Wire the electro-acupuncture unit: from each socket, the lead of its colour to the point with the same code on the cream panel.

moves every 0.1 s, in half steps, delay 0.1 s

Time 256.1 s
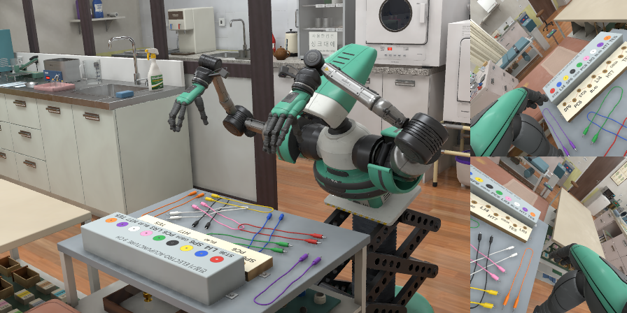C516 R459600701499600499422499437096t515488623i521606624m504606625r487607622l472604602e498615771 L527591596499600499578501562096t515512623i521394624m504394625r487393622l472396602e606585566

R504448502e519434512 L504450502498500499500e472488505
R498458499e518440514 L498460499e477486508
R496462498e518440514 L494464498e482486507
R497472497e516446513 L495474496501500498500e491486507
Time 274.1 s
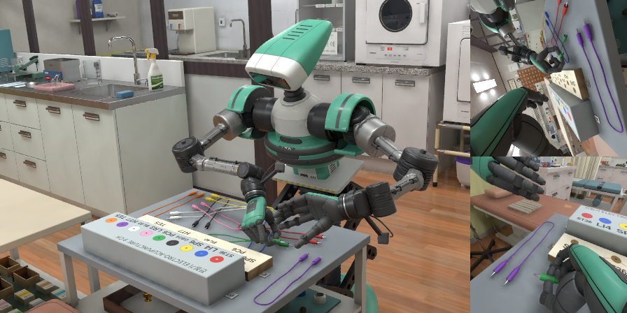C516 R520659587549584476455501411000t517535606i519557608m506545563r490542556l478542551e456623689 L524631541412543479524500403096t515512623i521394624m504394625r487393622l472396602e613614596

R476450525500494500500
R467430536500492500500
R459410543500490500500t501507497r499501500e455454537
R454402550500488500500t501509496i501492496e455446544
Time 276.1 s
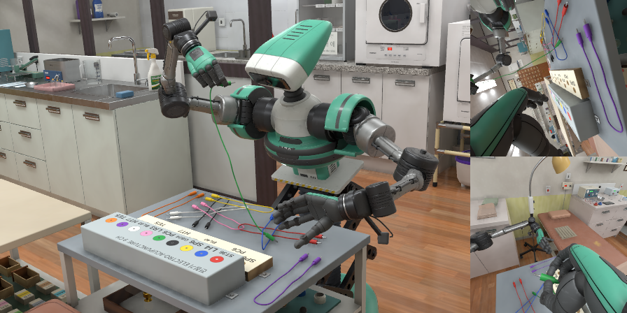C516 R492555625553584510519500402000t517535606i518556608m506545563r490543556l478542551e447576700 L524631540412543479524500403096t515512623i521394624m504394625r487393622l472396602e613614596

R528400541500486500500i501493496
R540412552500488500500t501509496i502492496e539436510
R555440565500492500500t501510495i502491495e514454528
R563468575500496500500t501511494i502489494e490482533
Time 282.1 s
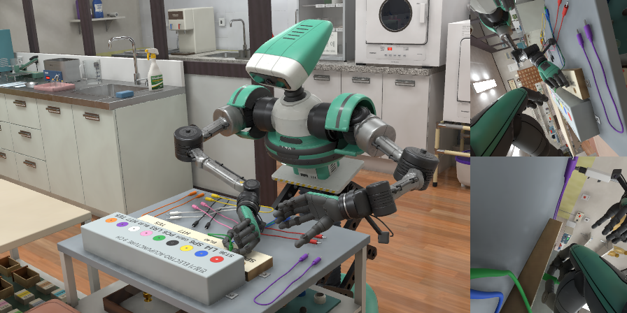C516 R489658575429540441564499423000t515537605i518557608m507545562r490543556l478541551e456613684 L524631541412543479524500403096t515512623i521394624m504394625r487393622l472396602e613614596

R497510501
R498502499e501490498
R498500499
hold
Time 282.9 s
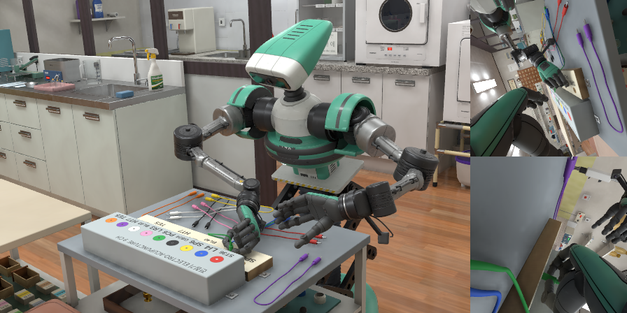C516 R489658575429540442564500423000t516537605i518557608m507545562r490543556l478541551e456612684 L524631541412543479524500403096t515512623i521394624m504394625r487393622l472396602e613614596

Rt500499500i500499500
Ri500501500
R497502501t500498500i499502500
Rt500498500i500502500
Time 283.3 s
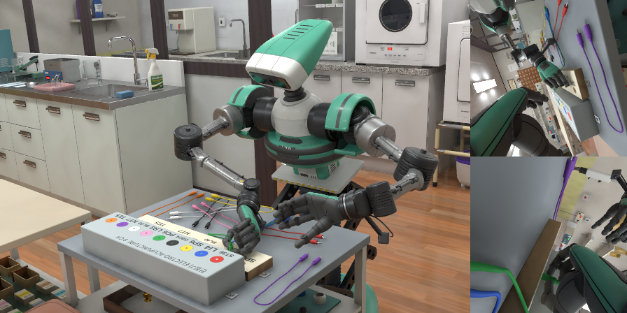C516 R489658575430540442564500423001t516535606i518558609m507545562r490543556l478541551e456612684 L524631541412543479524500403096t515512623i521394624m504394625r487393622l472396602e613614596

Rt500495501i499504499m500500501r500500501
Rt501493501i499508499m500499505r500499502l500499501
Rt501495501i499507499m500498507r500498506l500498505
Ri499503500m500498508r500499504l500499504
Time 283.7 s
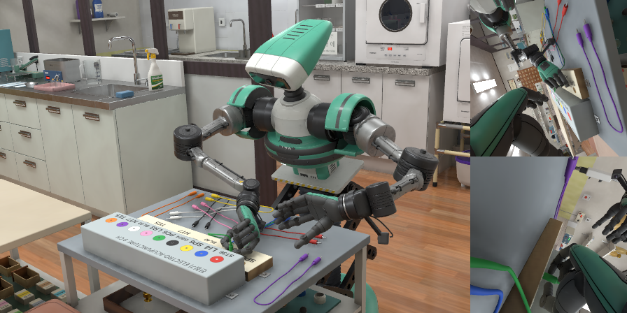C516 R489658575429541442564501423008t516531606i518563608m507544564r490543557l478541551e456612684 L524631540412543479524500403096t515512623i521394624m504394625r487393622l472396602e613614596

Rt501500500i500499500m500500506r500498506l501499506
Rm500501505r500499505
R502498501r500498503l501499504
R507494505r500500502l500500502
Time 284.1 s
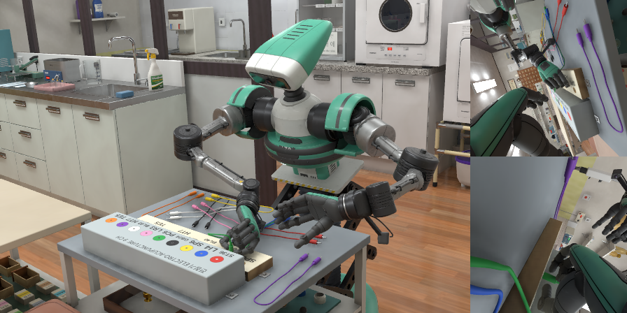C516 R489658575429540442564501423011t517528606i517566608m507543573r490540564l479539557e456612684 L524631540412543479524500403096t515512623i521394624m504394625r487393622l472396602e613614596

R511486509
R516470518501502498500
R520454528504502495500
R527438549512504488500e480454511
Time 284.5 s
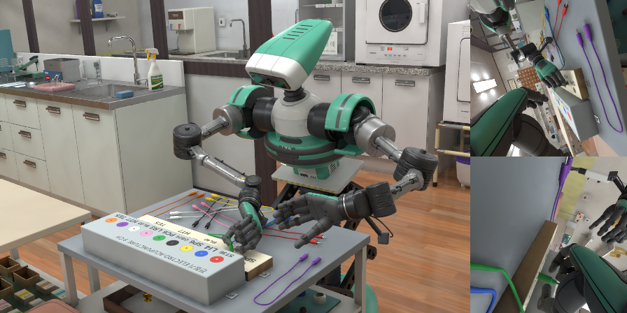C516 R491655577430541442564500423011t517529606i517566608m507544574r490540566l478539559e455610685 L524631540412543479524500403096t515512623i521394624m504394625r487393622l472396602e613614596

R531430570520508478500e478444516
R534434589528510471500e474450524
R536446603531512468500e475462528
R537464612530512465500e476476531
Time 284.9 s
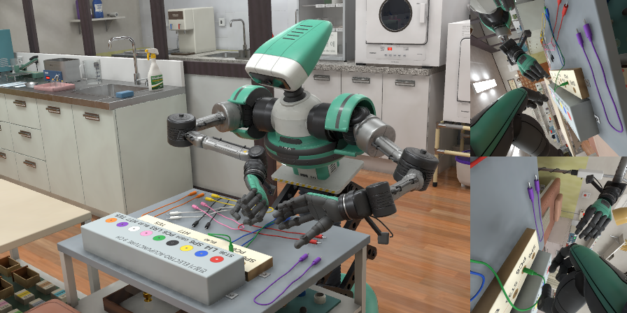C516 R497642591434558452560502420011t517529606i517566608m507544574r490540566l478539559e450600688 L524631540412543479524500403096t515512623i521394624m504394625r487393622l472396602e613614596

R536474614530512467500
R534486617530514467500
R534494617528514466500
R534504617529514464500e478510536
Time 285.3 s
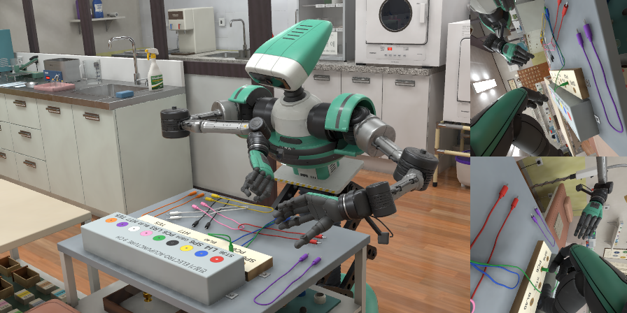C516 R505637616448580471554505416011t517529606i517566608m507544574r490540566l478539559e445597696 L524631541412543479524500403096t515512623i521394624m504394625r487393622l472396602e613614596

R531510616529516463500e476514540
R528518606530516461500e477526542
R523528593531518459500e477538547
R516534568527516462500
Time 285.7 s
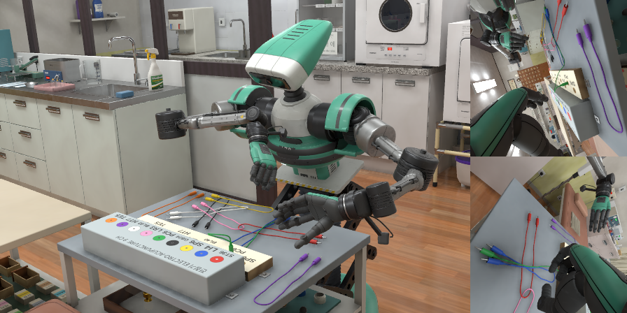C516 R513639641470595493547509412011t517529606i517566608m507544574r490540566l478539559e440601704 L524631541412543479524500403096t515512623i521394624m504394625r487393622l472396602e613614596

R511538546523514466500
R507534525516510479500
R502526510507506488500
R501514503
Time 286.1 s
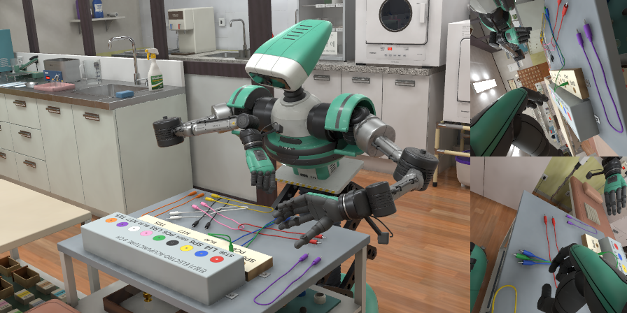C516 R516646653493599511541513410011t517529606i517566608m507544574r490540566l478539559e437609713 L524631541412543479524500403096t515512623i521394624m504394625r487393622l472396602e613614596

hold
R500500500
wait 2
Rt508504502i500505503m500500503r500500501
Rt531519501i498526510m499503522r500498510l500500502
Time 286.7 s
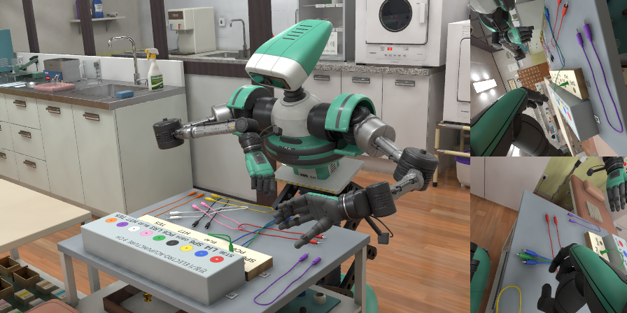C516 R516648653495599512541513410011t517529606i517566608m507544574r490540566l478539559e437611714 L524631540412543479524500403096t515512623i521394624m504394625r487393622l472396602e613614596

Rt545537492i501554504m497540549r497518544l498504525
Rt540551478i506565488m497594535r493567551l490533544
Rt515556467i510549480m499599507r493600522l485572531
Rt490543473i508521488r495582493l485575504
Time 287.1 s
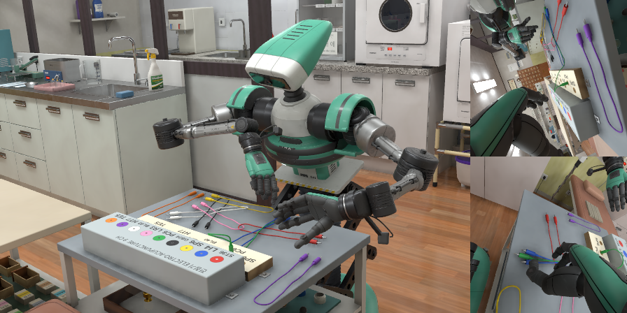C516 R516648653495599512541513410023t563561601i518618614m503582625r487557610l478543586e437611714 L524631541412543479524500403096t515512623i521394624m504394625r487393622l472396602e613614596

Rt488524482i505506495m501524484r499539482l488547486
Rt491506498i502498502m501504497r500510492
Rt496494508i502493507m501463518r501487509l498501498
Rt491486516i502481515m501409506r504433515l503468514
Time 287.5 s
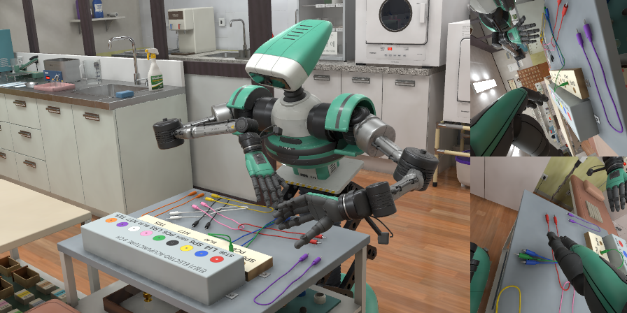C516 R516648653495599512541513410026t559603573i526639601m504648607r483639604l462618591e437611714 L524631540412543479524500403096t515512623i521394624m504394625r487393622l472396602e613614596

Rt483480517i502477516m501398462r507401481l513428500
Rt479481513i502483511m501433442r506419448l516425468
Rt484488507r503466441l506454452
Rt492497500i500493503m500499485l505489465
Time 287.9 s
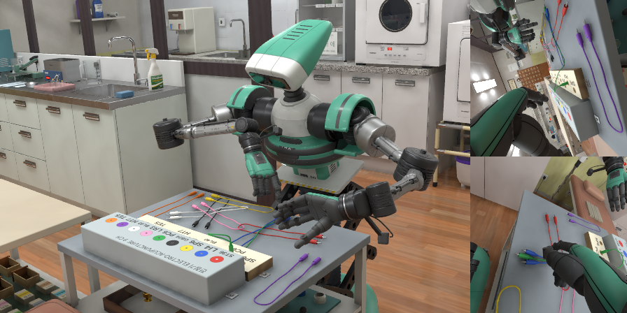C516 R516648653495599512541513410000t541584593i529617618m505540583r489541591l473548592e437611714 L524631540412543479524500403096t515512623i521394624m504394625r487393622l472396602e613614596

Rt498498499i499495503m500500493l503502488
Rt500498499m500501495l502501496
R500512500m500501496l501501498
R500526500i500499500
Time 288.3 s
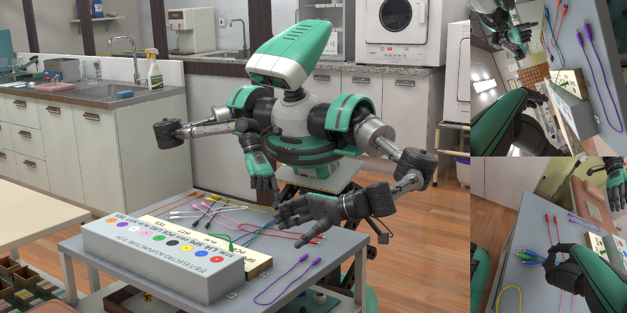C516 R516648653495599512541513410000t533579594i529611621m506539565r490538559l478538556e437611714 L524631540412543479524500403096t515512623i521394624m504394625r487393622l472396602e613614596

R501538503502500501500l500500499
R501546503
R500542500
R500530500
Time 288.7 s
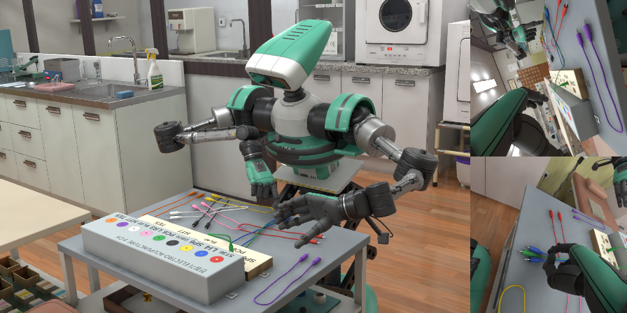C516 R516656654495599513541514410000t533578594i529610621m506540564r490538559l478538555e437614715 L524631540412543479524500403096t515512623i521394624m504394625r487393622l472396602e613614596

R501520503
R504516502
R510512502
R517506505
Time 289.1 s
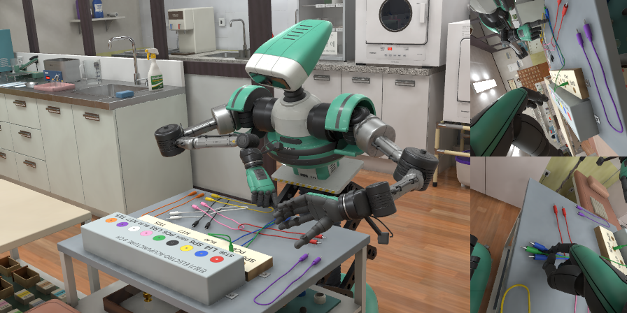C516 R517662654495599513540514410000t533578594i529610621m506540564r490538559l478538554e438618716 L524631541412543479524500403096t515512623i521394624m504394625r487393622l472396602e613614596

R524502506
R527500503e506498476
R524500500
R522500494
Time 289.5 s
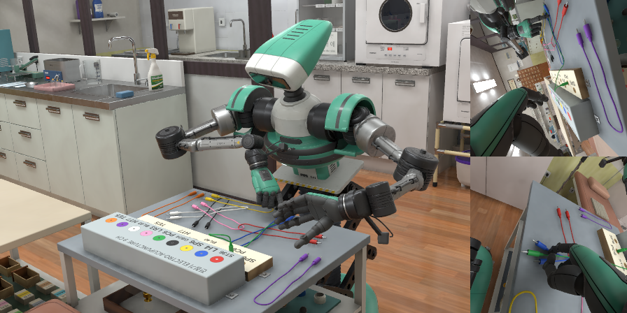C516 R521662654495599513540514410000t533578594i528610621m506540564r490538559l478538554e439618712 L524631541412543479524500403096t515512623i521394624m504394625r487393622l472396602e613614596

R518500488i501499500
R513500480
R510500476
R509496475
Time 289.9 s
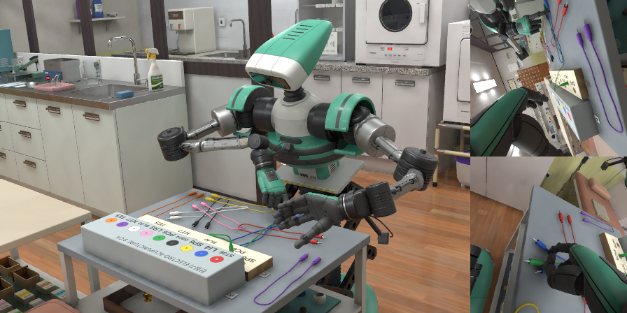C516 R525662652495599513541514410000t533578594i529609621m506540564r490538559l478538554e442618707 L524631541412543479524500403096t515512623i521394624m504394625r487393622l472396602e613614596

R505480483i500501500
R504458491
R501444498
R502438501
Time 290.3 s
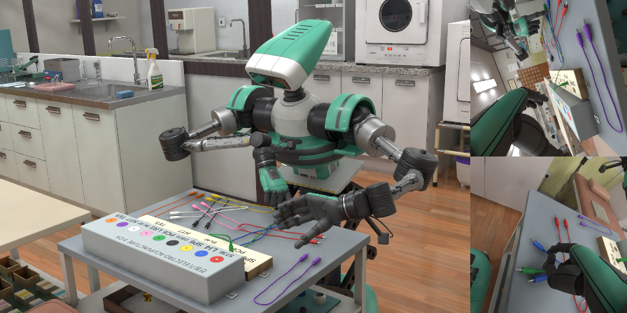C516 R526658648495599513541514410000t533578594i529610621m506540564r490538559l478538554e443617703 L524631540412543479524500403096t515512623i521394624m504394625r487393622l472396602e613614596

R502444501501500498500
R500454500
R500472500
R500488500e499486497
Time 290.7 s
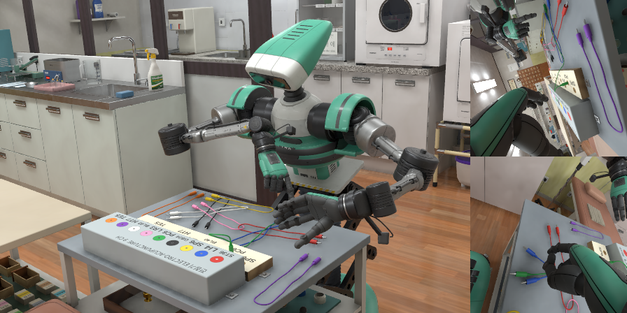C516 R526646648495599513541514410000t533578594i529610621m506540564r490538559l478538554e443612701 L524631540412543479524500403096t515512623i521394624m504394625r487393622l472396602e613614596

hold
hold
hold
hold
R494506508500490500500
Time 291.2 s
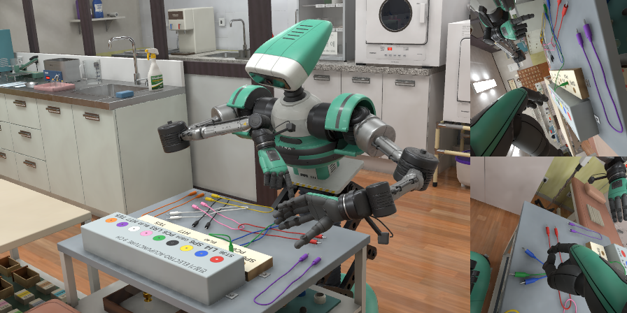C516 R526645648495599513541514410000t533578594i529610621m506540564r490538559l478538554e443610700 L524631540412543479524500403096t515512623i521394624m504394625r487393622l472396602e613614596

R487514516500478500500
R482520523500470500500
R478524525500464500500
R475526526502462501500
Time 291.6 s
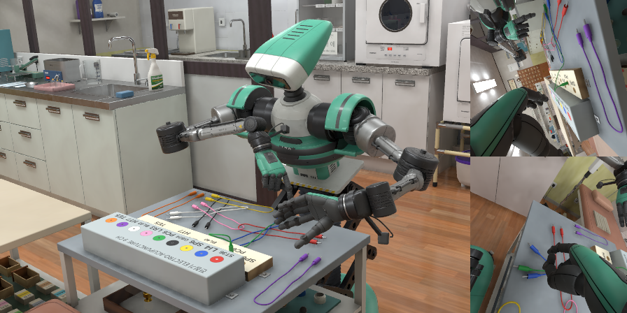C516 R524647651494599512553514416000t533578594i529610621m506540564r490538559l478538554e441612706 L524631540412543479524500403096t515512623i521394624m504394625r487393622l472396602e613614596

R475526526502462501500
R478526525500464500500
R481528524500466500500
R487532516500478500500
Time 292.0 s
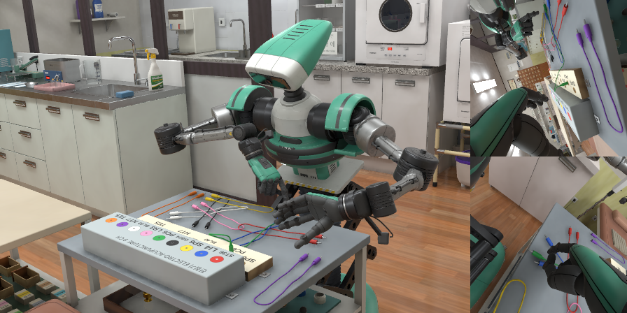C516 R519653656490599510574514434000t533578594i529610621m506540564r490538559l478538554e437615715 L524631540412543479524500403096t515512623i521394624m504394625r487393622l472396602e613614596

R492534508500490500500
R498528504
R500522500
R497516497
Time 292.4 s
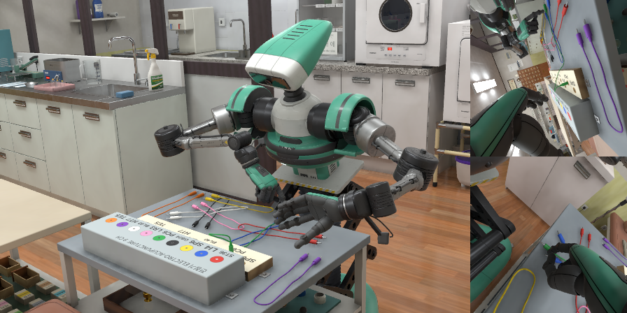C516 R517660658489599509580514442000t533578594i529610621m506540564r490538559l478538554e437618720 L524631540412543479524500403096t515512623i521394624m504394625r487393622l472396602e613614596

R492512494
R484504491
R479500489
R475498491
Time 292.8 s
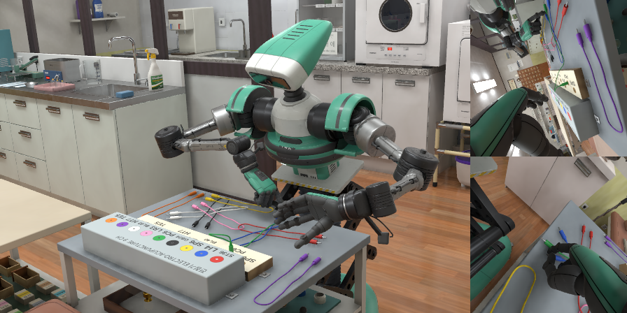C516 R515662657489599509580514442000t533578594i529610621m506540564r490538559l478538554e437619721 L524631541412543479524500403096t515512623i521394624m504394625r487393622l472396602e613614596

R474500495
R473500497
R474496500
R478484499
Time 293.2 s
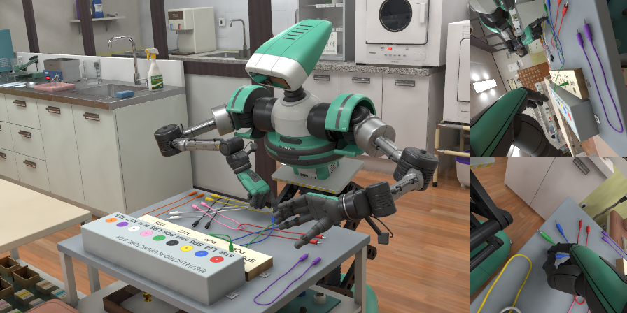C516 R509662655489599509580514442000t533578594i529610621m506540564r490538559l478538554e436619724 L524631541412543479524500403096t515512623i521394624m504394625r487393622l472396602e613614596

R485470500e494478504
R493454501
R497444501
R502446501
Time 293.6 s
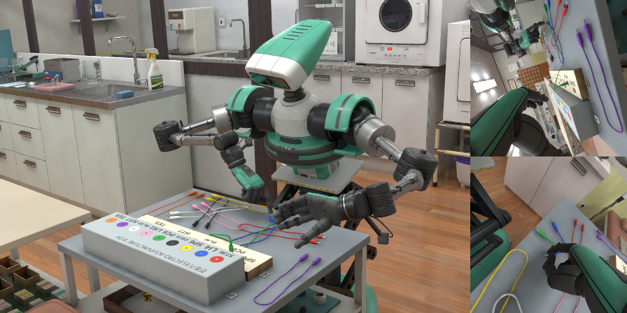C516 R506656655489599508580514442000t533578594i529610621m506540564r490538559l478538554e435615726 L524631540412543479524500403096t515512623i521394624m504394625r487393622l472396602e613614596

R502456501
R502474501
R500490500
hold
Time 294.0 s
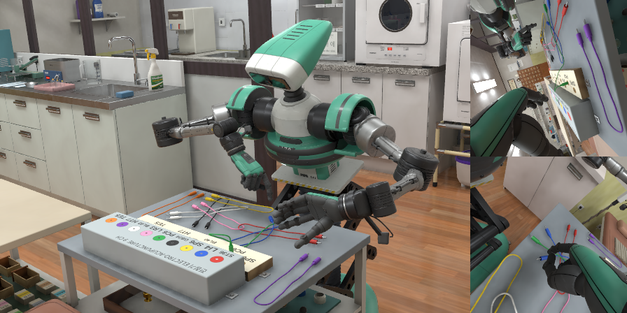C516 R506647655489599508580514442000t533578594i529610621m506540564r490538559l478538554e435611724 L524631540412543479524500403096t515512623i521394624m504394625r487393622l472396602e613614596

hold
hold
Rt499494509i497500501m500500501
Rt497473524i493498502m500501503r500500501
Rt490436532i489497502m500502507r501500502l501500502
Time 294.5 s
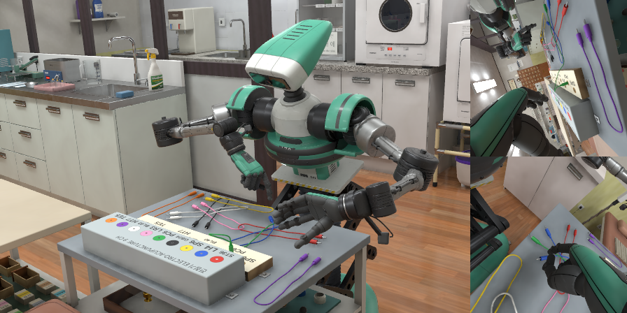C516 R506647655489599509580514442000t533575599i528610622m506540564r490538559l478538554e435611724 L524631540412543479524500403096t515512623i521394624m504394625r487393622l472396602e613614596

Rt486424521i490496502m501501506r500501505
Rt485436505i493497501m501503507r500501504l501501504
hold
Rr500501502l500501503
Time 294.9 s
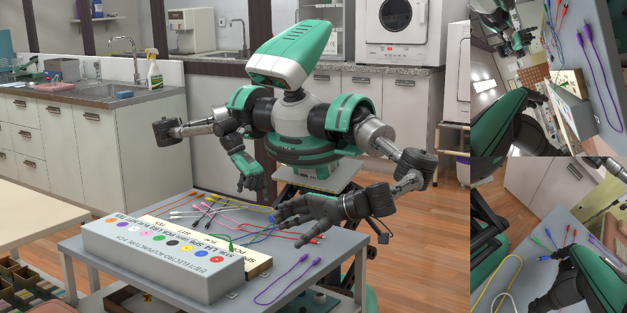C516 R506647655489599509580514442063t518496625i516606624m506543572r490539563l479538558e435611724 L524631540412543479524500403096t515512623i521394624m504394625r487393622l472396602e613614596

hold
Rt499506501i499497501r500501502
R504496500503500497500t500512501i500492502
R510490498504500495500t500514500i500489502
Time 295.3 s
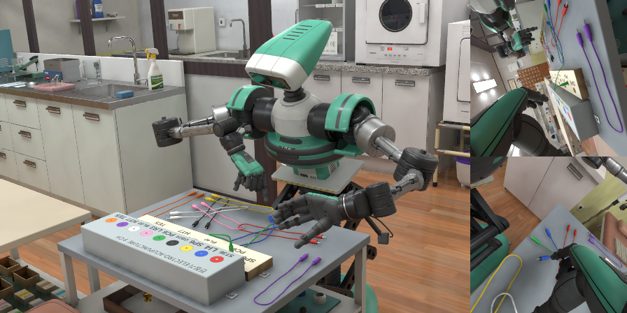C516 R506647655489599509580514442067t515492624i515604624m507544574r490540565l478539560e435611724 L524631541412543479524500403096t515512623i521394624m504394625r487393622l472396602e613614596

R512488497504502495500t500512495i500488501
R512488497504502495500t500511489i500489495
R512488497505502493500t501512484i500491491
R515488496505502493500t500510487i500490484
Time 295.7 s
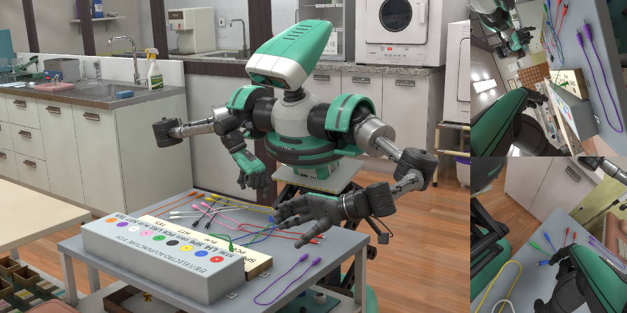C516 R509645655493599513580513441041t516509617i515587623m507544574r490540566l478539560e435611721 L524631540412543479524500403096t515512623i521394624m504394625r487393622l472396602e613614596

R522488494507502490500t501511492i501490486
R529488493510504487500t501510497i501490491
R534488493510504487500t501511499i501490497
R534490491510504487500t501509500i501490500
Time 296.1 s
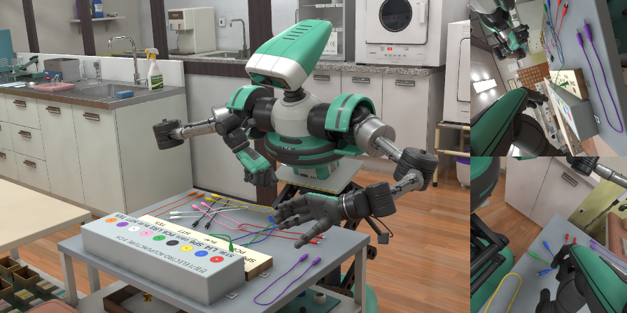C516 R514642654501598519580510440022t517523607i516574608m507544574r490540566l478539560e436612717 L524631541412543479524500403096t515512623i521394624m504394625r487393622l472396602e613614596

R534494493511504485500i501495500
R532500492511504485500i501495500e509506480
R532510492511502485500t499494499i500496499
R532518492510502487500t500502497i502489496m500500498r500501498l501500498
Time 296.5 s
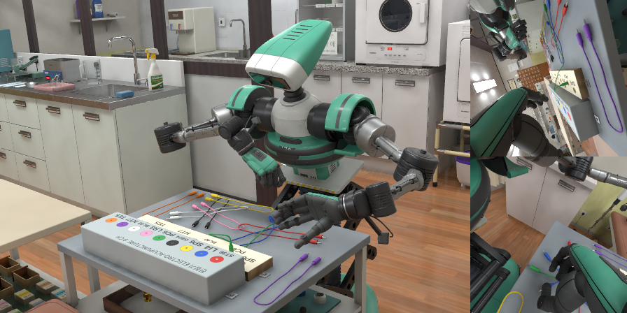C516 R521641652512596526579507439010t518530607i518566608m507544574r490540566l478539560e438613712 L524631540412543479524500403096t515512623i521394624m504394625r487393622l472396602e613614596

R531522494511504485500t500500499i500498500m500500501r500500501l501500500
R529522493511504485500t501502501r500500501
R527526494508502486500t500501501i500500501m500500501r500500501
R519528495507502488500t500501501i500502501
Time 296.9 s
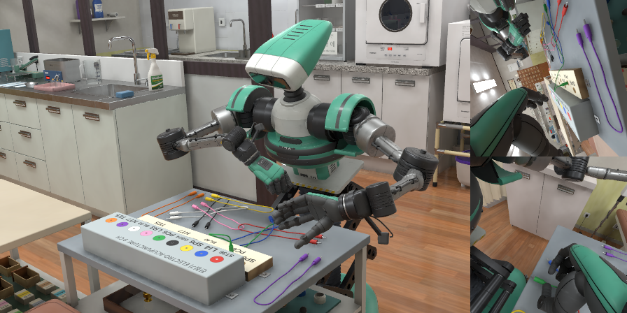C516 R529646651523591534578504438009t518529606i518562607m507544574r490540566l479539560e441618708 L524631540412543479524500403096t515512623i521394624m504394625r487393622l472396602e613614596

R514530497507502490500
R512532498506502492500
R511532500506502492500
R511530500506502492500
